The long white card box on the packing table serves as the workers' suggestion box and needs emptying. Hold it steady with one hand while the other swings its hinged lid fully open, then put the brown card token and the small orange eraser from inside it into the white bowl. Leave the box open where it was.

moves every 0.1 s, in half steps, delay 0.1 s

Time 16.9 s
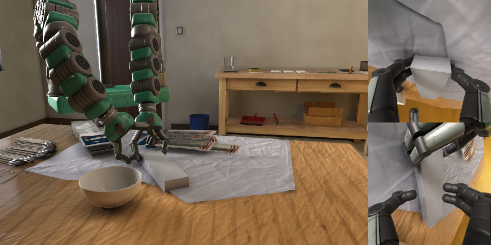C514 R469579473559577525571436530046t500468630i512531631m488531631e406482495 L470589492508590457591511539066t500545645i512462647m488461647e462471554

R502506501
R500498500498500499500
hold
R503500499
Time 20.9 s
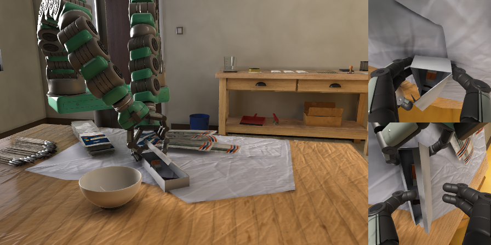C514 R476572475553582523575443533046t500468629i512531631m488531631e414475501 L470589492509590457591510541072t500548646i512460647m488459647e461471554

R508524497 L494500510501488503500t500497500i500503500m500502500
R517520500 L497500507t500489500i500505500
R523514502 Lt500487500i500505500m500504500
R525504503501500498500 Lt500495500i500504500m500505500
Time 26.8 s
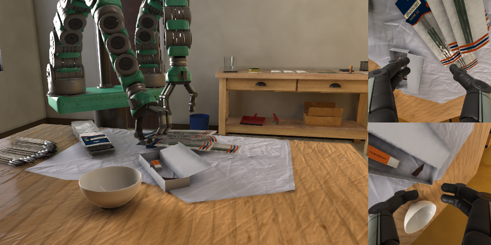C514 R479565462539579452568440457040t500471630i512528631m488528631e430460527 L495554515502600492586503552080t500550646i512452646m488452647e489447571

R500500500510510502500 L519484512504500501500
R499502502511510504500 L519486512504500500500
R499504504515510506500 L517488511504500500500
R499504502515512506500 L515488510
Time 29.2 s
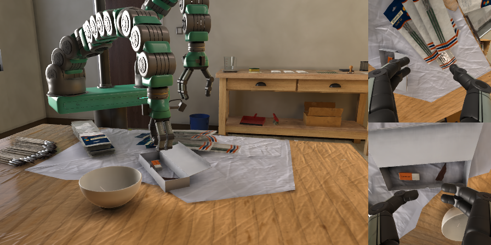C514 R481573463500600501539501408041t500471630i512529631m488528631e449483513 L510542524500600500586500552080t500550646i512452646m488452647e497441578

R516568470e505568465
R508560486e502550484
R501548496e500532494
R500534500 L500500500
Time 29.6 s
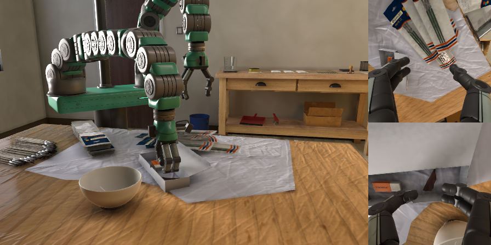C514 R485589456500600500537501407042t500470630i512529631m488529631e452500506 L510542524500600500586500552080t500550646i512452646m488452647e497441578

R500524500
R500520500 L500500500
R500510500
hold
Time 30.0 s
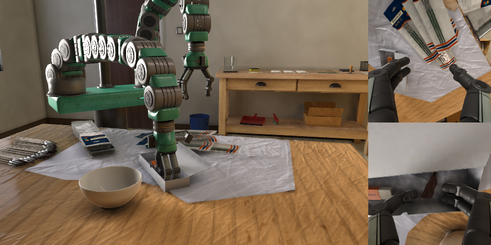C514 R485594456500600500537500407041t500470629i512529630m488529630e452503506 L510542524500600500586500552080t500550646i512452646m488452647e497441578

hold
Rt500503500i500497500m500498500
Rt500505500i500495500m500495500
hold
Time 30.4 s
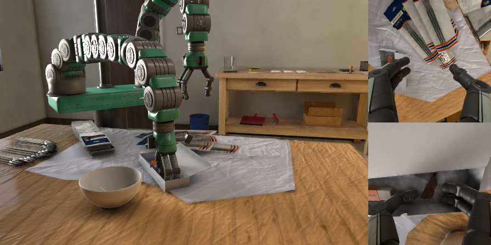C514 R485594456500600500537500407040t500472629i512528630m488528630e452502506 L510542524500600500586500552080t500550646i512452646m488452647e497441578

Ri500495500m500495500
Rt500502500i500496500m500496500
Ri500496500m500496500
Rt500502501i500496501m500496501
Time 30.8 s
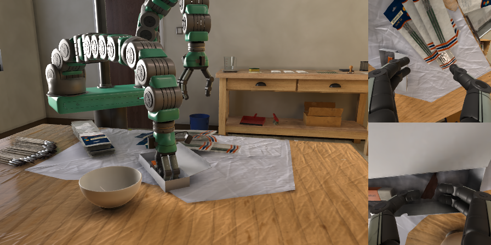C514 R485594456500600500537500407030t500475629i512523630m488523630e452502506 L510542524500600500586500552080t500550646i512452646m488452647e497441578

Rt500503501i500496501m500496501
Ri500496501m500496501
Rt500504500i500495500m500495500
Rt500504500i500495500m500495500
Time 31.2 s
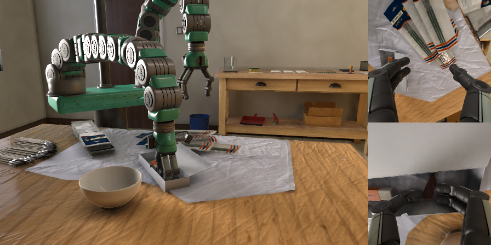C514 R485594456500600500537500407024t500478630i512519631m488518631e452502506 L510542524500600500586500552080t500550646i512452646m488452647e497441578

Rt500504500i500495500m500495500
Rt500504500i500495500m500495500
Rt500504500i500495500m500495500
Rt500501500i500495500m500498500
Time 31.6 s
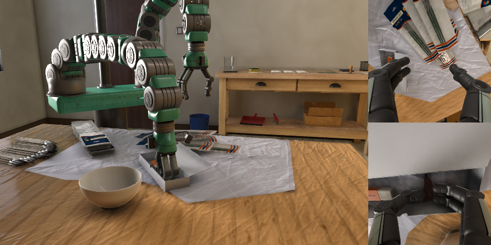C514 R485594456500600500537500407014t500482630i512513631m488513631e452502506 L510542524500600500586500552080t500550646i512452646m488452647e497441578

Rt500500499i500500499m500499499
Rt500502498i500499498m500498498
Rt500503498
Rt500504499i500498499m500497499
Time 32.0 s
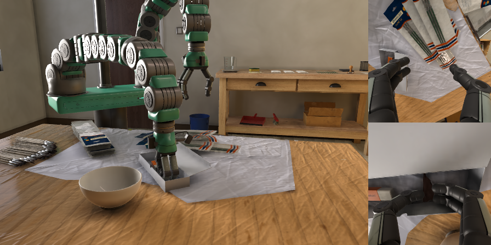C514 R485594456500600500537500407014t500482629i512512630m488513630e452503506 L510542524500600500586500552080t500550646i512452646m488452647e497441578

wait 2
R500492500
R500482500
R501472498
R501466498
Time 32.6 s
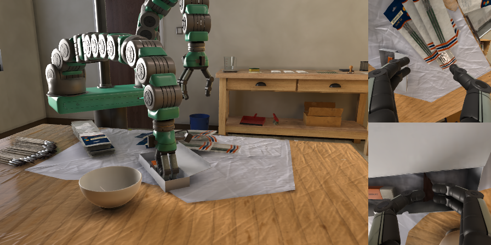C514 R485592456500600500537500407014t500482629i512513630m488514631e452501506 L510542524500600500586500552080t500550646i512452646m488452647e497441578

R499454497
R495440496
R484430485
R471424469
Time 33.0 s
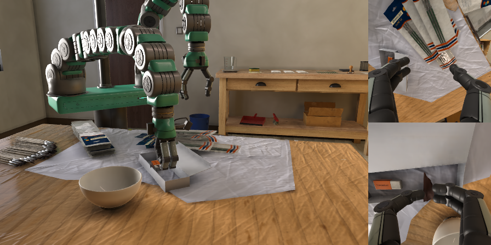C514 R484580455500600500537500407014t500482629i512513630m488514631e449492506 L510542524500600500586500552080t500550646i512452646m488452647e497441578

R453424450498500499500
R435432434494500498500
R421464420489500496500
R415500416485500494500
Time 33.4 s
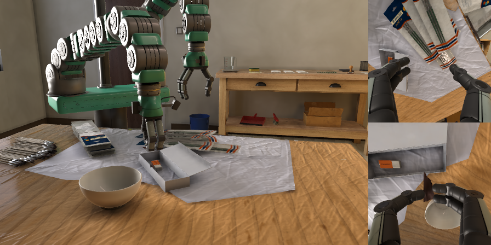C514 R475566445502600497537497407014t500482629i512513630m488514631e443487502 L510542524500600500586500552080t500550646i512452646m488452647e497441578

R424516424488500493500
R440518438
R455516450496500499500
R467514468
